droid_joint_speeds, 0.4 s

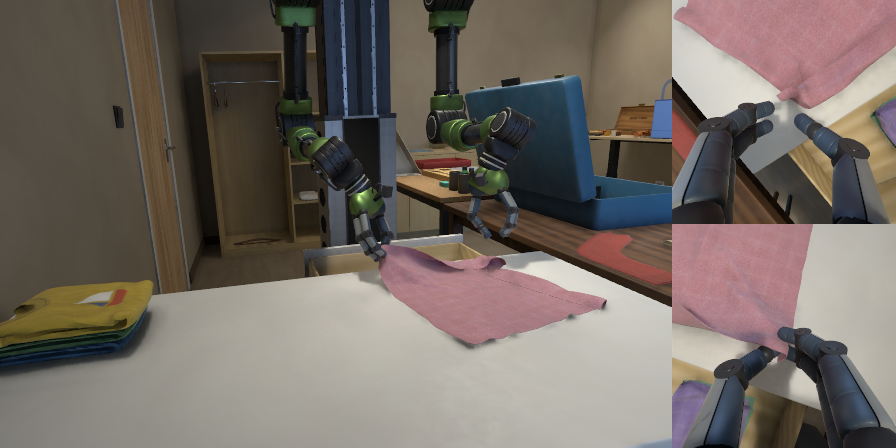R joints 0 -22 108 38 -75 49, 412 -156 864, 54 0 -84, 33 -92 22, 0, tips 0 -6 145, 12 2 146, -12 2 146. L joints -8 -6 102 27 -106 45, 437 125 884, 33 -3 -94, -77 -59 -25, 22, tips 0 20 145, 12 -19 146, -12 -19 146. Torso joints 748. Base. Camera 1226 -517 1149, -92 30 -24, 32 95 -4

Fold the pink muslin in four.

[0.00, 0.00, 0.00, 0.00, 0.00, 0.00, 1.00, 0.000, 0.000, 0.000, 0.000, 0.000, 0.000, 0.000, 0.000, 0.000, -0.10, 0.12, -0.17, -0.30, -0.15, -0.48, 0.83, 0.000, 0.000, 0.000, 0.000, 0.000, 0.000, 0.000, 0.000, 0.000, 0.000, 0.000, 0.000, 0.000]
